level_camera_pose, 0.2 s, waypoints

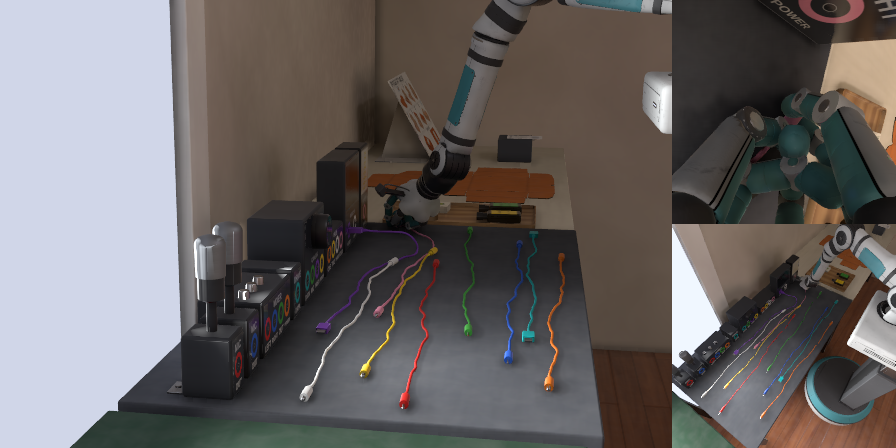R 138 513 2328, -40 67 62, 69 -23 69, 15, tips 0 12 126, 12 -5 147, 6 16 149, 14 -10 105, 22 8 81. Base. Camera 519, 0 21 98, 100 0 0
R534628832460567562569477569015t500500500i500500500m500500500r500500500l500500500 B500500500

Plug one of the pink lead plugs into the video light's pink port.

R536627831461568562568477569019t500515476i488513490m497487494r498493488l498498512
